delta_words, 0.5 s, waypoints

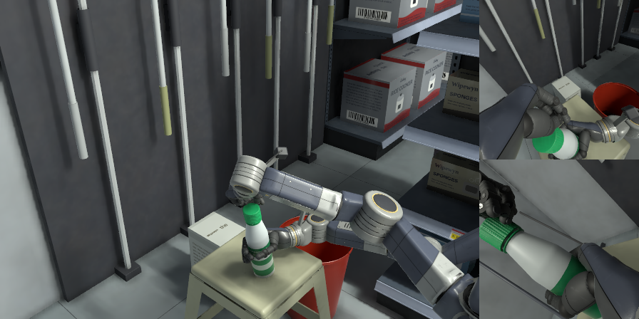R 9 847 1013, -46 1 -89, -89 -4 46, 13, tips 19 23 122, 21 59 124, 5 44 121, -11 55 119, -25 67 109. L 32 716 1055, 36 90 23, 53 1 -85, 0, tips 16 -56 120, 26 -47 122, 5 -50 121, -10 -42 60, -21 -40 54. Camera 1415, -1 48 88, 100 2 0

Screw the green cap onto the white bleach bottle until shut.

R up 1 away 1 tipaway 0 close 13t503536488i498476490m499498499r500500500l500500500 L left 1 down 1 near 1 tipaway 0t502479483i495516493m499513493r500500498l500500499
